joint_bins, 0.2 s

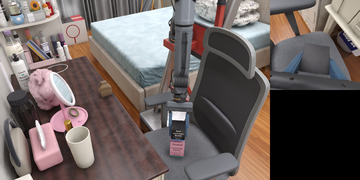R joints -54 46 127 0 -25 0, 403 466 645, 32 44 -84, 81 -59 0, 68. Torso joints 541. Camera 922 1119 1502, -33 -75 -57, -89 44 -6

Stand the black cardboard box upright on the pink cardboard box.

129 130 128 127 127 128 125 128
